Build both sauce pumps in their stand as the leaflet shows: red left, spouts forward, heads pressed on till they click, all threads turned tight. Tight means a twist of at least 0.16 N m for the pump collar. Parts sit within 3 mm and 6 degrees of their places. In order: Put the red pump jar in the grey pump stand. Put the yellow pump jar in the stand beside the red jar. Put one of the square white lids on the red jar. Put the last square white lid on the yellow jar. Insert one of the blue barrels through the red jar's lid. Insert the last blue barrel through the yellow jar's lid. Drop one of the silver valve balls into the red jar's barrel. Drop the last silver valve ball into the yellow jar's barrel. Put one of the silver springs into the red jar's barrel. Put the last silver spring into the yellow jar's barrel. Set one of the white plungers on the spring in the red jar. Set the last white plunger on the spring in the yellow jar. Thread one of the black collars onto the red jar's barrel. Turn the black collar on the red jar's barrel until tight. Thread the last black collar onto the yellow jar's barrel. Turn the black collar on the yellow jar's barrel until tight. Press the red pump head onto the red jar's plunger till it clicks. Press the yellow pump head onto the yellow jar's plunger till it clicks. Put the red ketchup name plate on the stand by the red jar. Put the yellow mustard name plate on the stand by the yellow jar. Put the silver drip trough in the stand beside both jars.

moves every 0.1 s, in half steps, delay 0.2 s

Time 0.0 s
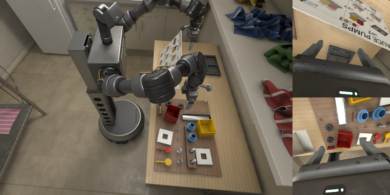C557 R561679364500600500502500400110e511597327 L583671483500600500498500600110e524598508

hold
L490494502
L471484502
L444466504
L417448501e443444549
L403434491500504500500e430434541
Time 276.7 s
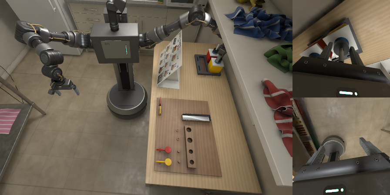C557 R373701387500600500400500496110e335620436 L656704479500600500442500419054e585621493

L500500500500378500500
L500500500500380500500
L500500500500380500500
L500500502502378502500
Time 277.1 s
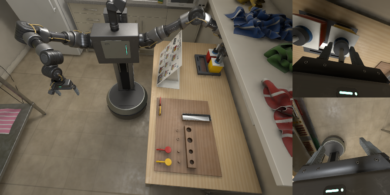C557 R374701387500600500400500496110e335620436 L656704479500600500509500400054e586622495

L500500500502378500500
L498500500500380500500
L498500500500386500484
L498500502500424502500
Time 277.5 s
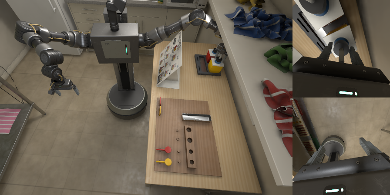C557 R374701387500600500400500496110e335620436 L656704479500600500584500446054e589627497

L500500500
L500500498500494500500
hold
hold
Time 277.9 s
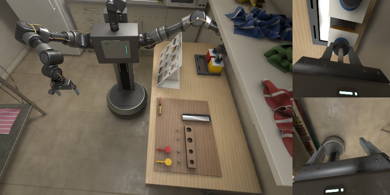C557 R374701387500600500400500496110e335620436 L656704479500600500599500487045e591629497

hold
L500500500500550500490
L500500500500600500500
L500500500500630500500
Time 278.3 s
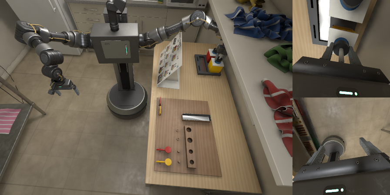C557 R373701387500600500400500496110e335620436 L656704479500600500599500488045e591629497

L500500500500634500500
L500500500500634500500
L500500500500634500500
L500500500500630500500
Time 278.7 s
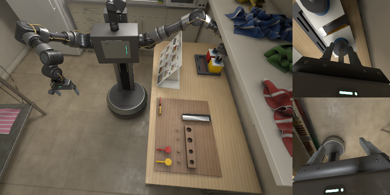C557 R373701387500600500400500496110e335620436 L656704479500600500556500417045e588624496

L498500500500632500500
L498500500500632500500
L498500502500632500500
L500500502500632500500
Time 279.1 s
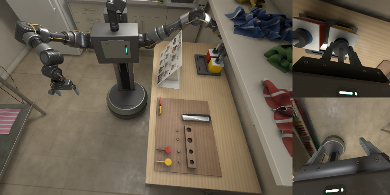C557 R373701387500600500400500496110e335620436 L656704479500600500482500402045e586622494

L500500500500630500500
L500500500500632500500
L500500500500630500500
L500500500500632500500
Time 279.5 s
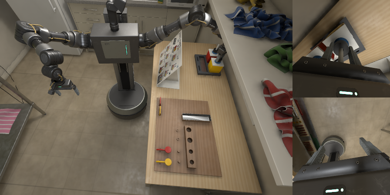C557 R373701387500600500400500496110e335620436 L656704479500600500412500452045e584620491

L500500500500632500500
L500500502500632500500
L500500502500632500500
L500500502500632500500
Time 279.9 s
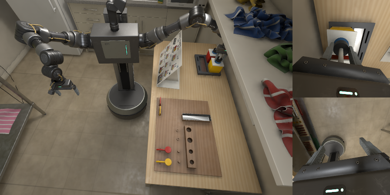C557 R373701387500600500400500496110e335620436 L656704479500600500407500538045e584621488

L500500500500632500500
L500500500500630500500
L500500500500624500510
L500500500500582500500
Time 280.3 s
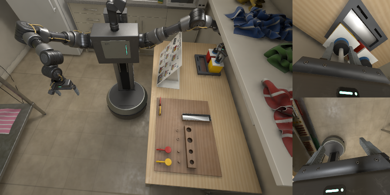C557 R373701387500600500400500496110e335620436 L656704479500600500471500596045e586624485

L500500500500538500500
hold
hold
hold
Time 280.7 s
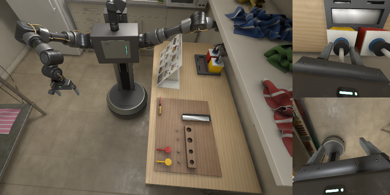C557 R374701387500600500400500496110e335620436 L656704479500600500529500596055e587627483

L500500500500450500500
L502500500500404500500
L500498500500374500500
L500498500500372500500
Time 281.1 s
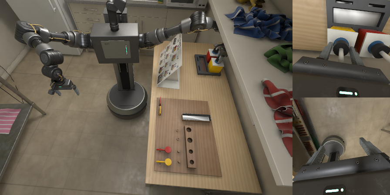C557 R374701387500600500400500496110e335620436 L656705479500600500511500599055e587627483

L498498500500372500500
L500500500500372500500
L500500500500372500500
L500500500500372500500
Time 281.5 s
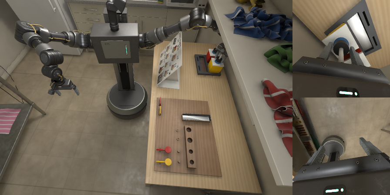C557 R373701387500600500400500496110e335620436 L656704479500600500432500573055e585623486

L500500500500372500500
L500498500500372500500
L500498500500372500500
L500500500502374500500
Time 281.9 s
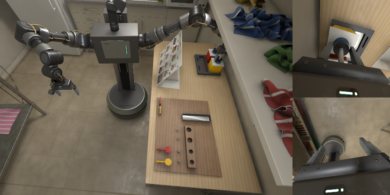C557 R373701387500600500400500496110e335620436 L656705479500600499401500485055e584621490

L500500500502374500500
L500500500500372500500
L500500500500372500500
L498500502500372500500
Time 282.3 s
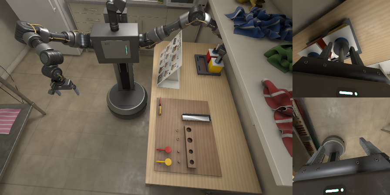C557 R374701387500600500400500496110e335620436 L656704479500600500446500416055e585621493

L500500502502372500500
L500500500500372500500
L500500500500372500500
L500500500500372500500
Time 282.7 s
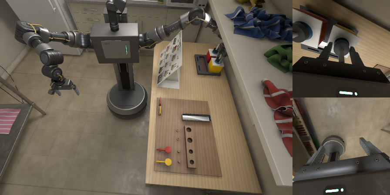C557 R373701387500600500400500496110e335620436 L656704479500600500519500402055e586622495

L500500500500374500500
L498500500500380502481
L498500500500420502500
L498500500502464502500
